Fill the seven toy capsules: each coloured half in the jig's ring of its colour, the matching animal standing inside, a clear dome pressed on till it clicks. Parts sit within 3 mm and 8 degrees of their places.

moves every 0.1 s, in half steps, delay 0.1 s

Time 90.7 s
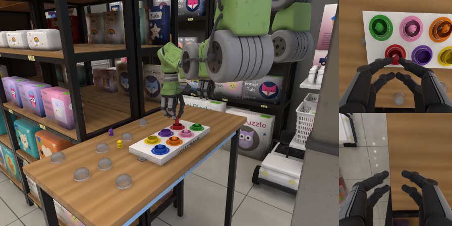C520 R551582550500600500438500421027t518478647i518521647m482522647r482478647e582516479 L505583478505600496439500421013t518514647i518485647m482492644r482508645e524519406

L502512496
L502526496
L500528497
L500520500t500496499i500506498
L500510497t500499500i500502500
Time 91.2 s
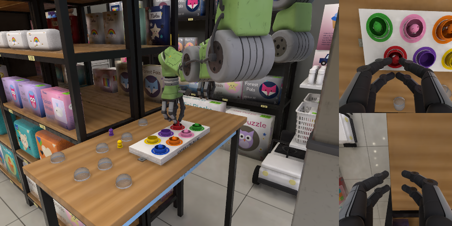C520 R551582550500600500438500421027t518478647i518521647m482522647r482478647e582516479 L505588478505600496439500421013t518514647i518485647m482492644r482508645e524521406

L502504496t500501500i500499500m500499500r500501500
Lt500501500i500499500m500498500r500502500
Lt500502499i500498499m500497500r500503500
Lt500502499i500497499m500497500r500503500
L499494498t500505500i500494500m500492501r500508501
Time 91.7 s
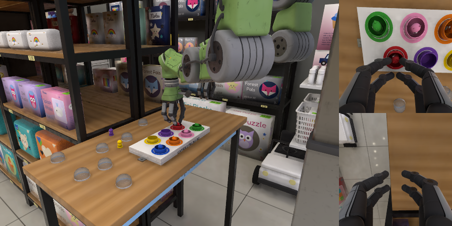C520 R551582550500600500438500421027t518478647i518521647m482522647r482478647e582516479 L505589478505600496439500421018t518516647i518483646m482490644r482510644e524521406

L498474497t500505500i500495500m500491501r500510501
L488452497i500498500m500491502r500509502
L451458493498500497500
L411476491495500494500r500503501
L391492491494500492500
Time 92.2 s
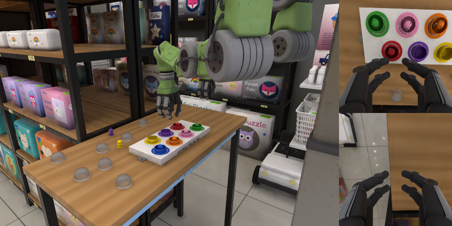C520 R551582550500600500438500421027t518478647i518521647m482522647r482478647e582516479 L499582477507600495439500421027t518521647i518478646m482480646r482520646e522518407

L387500492496500495500m500499500
L387502492
L389502491502500503500
L390500490507500509500
L392500488510500513500
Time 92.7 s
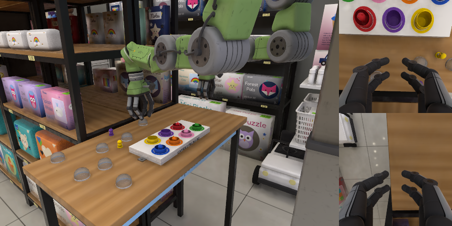C520 R551582550500600500438500421027t518478647i518521647m482522647r482478647e582516479 L469582476510599493439500421027t518521647i518479646m482479646r482521647e506514414

L392500488512500516500
L392502488513500520500
L403510490513500520500
L420516492514500517500
L447518494510500513500
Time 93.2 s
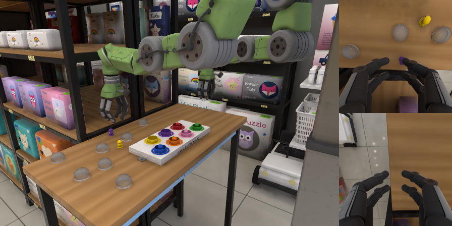C520 R551582550500600500438500421027t518478647i518521647m482522647r482478647e582516479 L441584474496600503439500421027t518521647i518479646m482479646r482521647e495514414

L469518496
L486514498
L496508498
L499502498
L500500497501500502500
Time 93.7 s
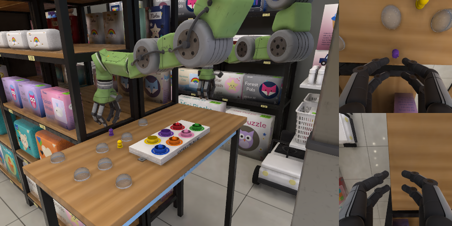C520 R551582550500600500438500421027t518478647i518521647m482522647r482478647e582516479 L434587473492600506439500421027t518521647i518479646m482479646r482521647e492516413

hold
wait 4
L502498499
hold
hold
hold
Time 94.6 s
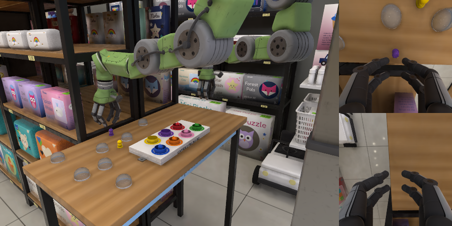C520 R551582550500600500438500421027t518478647i518521647m482522647r482478647e582516479 L434588473492599507439500421027t518521647i518479646m482479646r482521647e492516413

L503516498
L506532498t500497500i500502500m500502500r500497500
L505528496t500495500i500508500m500504500r500495500
L503514498t500495500i500504500
Lt500495500i500504500m500504500r500495500
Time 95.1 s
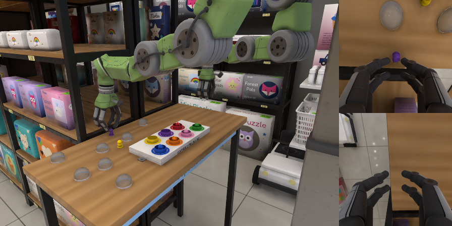C520 R551582550500600500438500421027t518478647i518521647m482522647r482478647e582516479 L435593473492599507439500421020t518518647i518482646m482481646r482518647e492517413

Lt500495500i500505500m500504500r500495500
Lm500504500
Lt500501500i500499500m500504500
Lt500496498i500505498m500503499r500496498
Lt500494498i500507497m500505498r500495498
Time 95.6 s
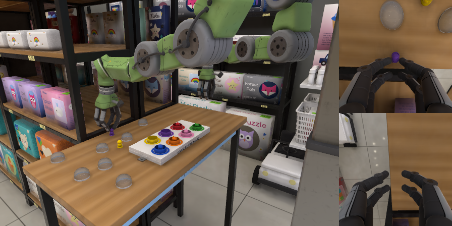C520 R551582550500600500438500421027t518478647i518521647m482522647r482478647e582516479 L435593474492599507439500421015t518515647i518484647m482486646r482513647e492517413

L500500497r500495498
L500494497i500507498
L502472496
L506446495
L527432492i500508497
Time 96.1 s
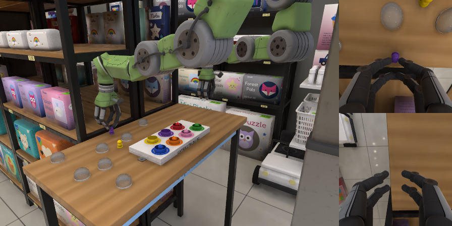C520 R551582550500600500438500421027t518478647i518521647m482522647r482478647e582516479 L435589473492599507439500421013t518513647i518485647m482490644r482508644e493517413

L553434486
L578456482
L594480480
L601496477e561532465
L602500478
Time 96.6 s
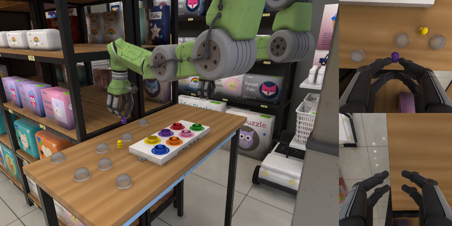C520 R551582550500600500438500421027t518478647i518521647m482522647r482478647e582516479 L453578470491599507439500421013t518514647i518485646m482491644r482508644e504520406

L600502478
L601500479
L602500478
L600502478
L588508479
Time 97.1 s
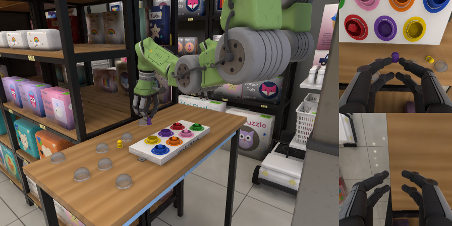C520 R551582550500600500438500421027t518478647i518521647m482522647r482478647e582516479 L479578465491599507439500421013t518514647i518485646m482491644r482508644e520525394

L575512482
L551518488
L528518493
L512516496
L505510496
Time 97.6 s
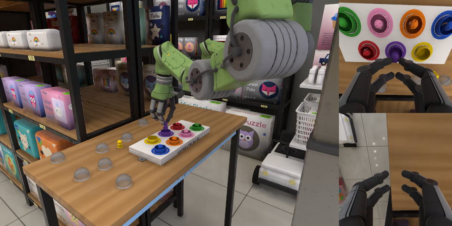C520 R551582550500600500438500421027t518478647i518521647m482522647r482478647e581516479 L493582462491599507439500421013t518514647i518485646m482491644r482508644e527527387

hold
L500500497
hold
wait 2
L499512496
L498524497
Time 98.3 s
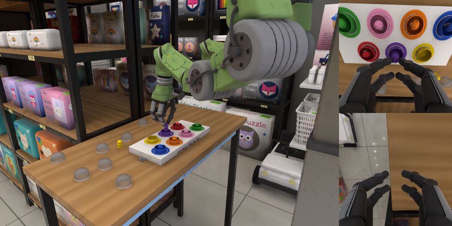C520 R551582550500600500438500421027t518478647i518521647m482522647r482478647e582516479 L493583462492599507439500421013t518514647i518485646m482491644r482508644e527528386

L498526497
R498498494 L500518497t500496499i500505499
R483498478 L500512497t500499500i500502500
R465498459 L500506497t500501500i500499500m500499500r500501500
R445498439 L500500497500500500500m500498500r500502500
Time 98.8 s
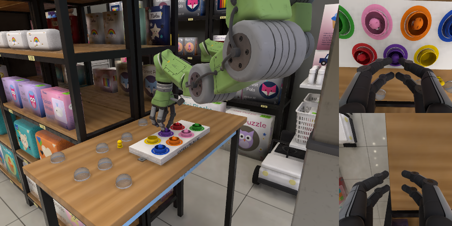C520 R549582548500600500438500421027t518478647i518521647m482522647r482478647e581516478 L493588462492599507439500421013t518514647i518484647m482491644r482508644e528530386

R429498426501500502500 Lt500502499i500498499m500497500r500503500
R424500420 Lt500503499i500497499m500497500r500503500
R426500418 L500496497t500506500i500494500m500493501r500508501
R426500418500500503500 L499474496t500506500i500495500m500492501r500510501
R426500418 L491452489t500502500i500499500m500494501r500508501
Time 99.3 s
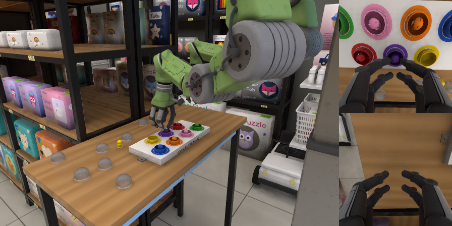C520 R532582530500600501438501421027t518478647i518521647m482522647r482478647e579519468 L493588462492599506439500421021t518518646i518481646m482487645r482511645e527530386

R426500418 L469458463499500498500t500506500i500495500m500491501r500510501
R426500418501500502500 L445478436498500497500t500510500i500490500m500487501r500513501
R424498420 L434492422498500497500t500510500r500512501
R424498420 L430498420498500497500
R424498420500500503500 L430504420
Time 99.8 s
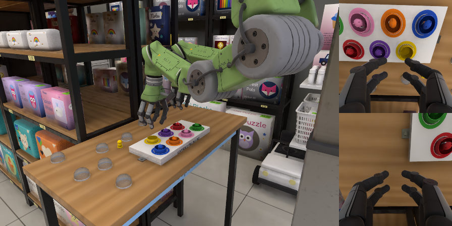C520 R512582509499600502438501421027t518478647i518521647m482522647r482478647e574522461 L483581451494600506439501421042t518529647i518471646m482472646r482528646e527528381

R426500421 L431504422497500500500
R426500421 L433502421497500500500
R426500421500500503500 L433502421496500498500
R427500420 L434502422496500498500
R427498420 L431502422496500498500
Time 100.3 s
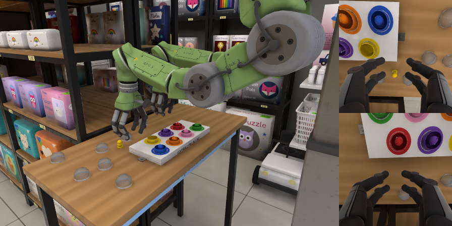C520 R491582488498600503438501421027t518478647i518521647m482522647r482478647e564523458 L465581430496600504438501421046t518531647i518469646m482469646r482531647e525528377

R425498421500498503500 L431502422
R426500421 L431502422497500500500
R427500420500500503500 L434502422496500498500
R427498420 L435502424
R426498421501500504500 L441508432497500500500
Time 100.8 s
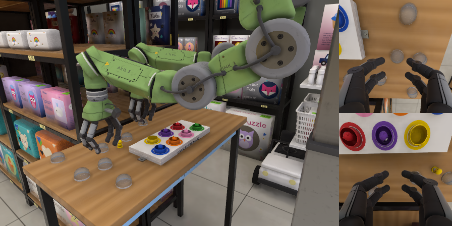C520 R471583467498600503439501421027t518478647i518521647m482522647r482478647e549520452 L446583409499600502438501421047t518531647i518469646m482469646r482531647e517528376

R428500424 L451516444497500500500
R437506433 L468518462497500500500
R448514444 L483516478
R466518463e459474484 L493510491
R481518479e475482491 L499506496
